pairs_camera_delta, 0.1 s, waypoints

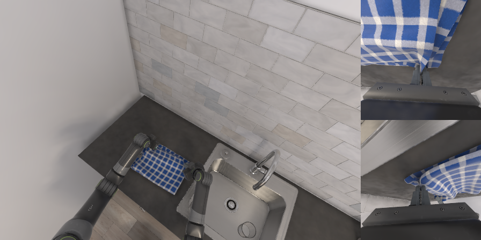R 34 268 1095, -39 -9 92, -85 41 -33, 2. L -160 147 1179, 21 18 96, -82 -49 28, 4. Camera 1267, 6 -56 -83

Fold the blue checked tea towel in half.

R: position x=+0 y=+1 z=+2 rotation rx=+0.0 ry=+0.1 rz=+0.0 grip=-2 | L: position x=+1 y=+1 z=+4 rotation rx=-0.3 ry=-0.1 rz=+0.1 grip=-1
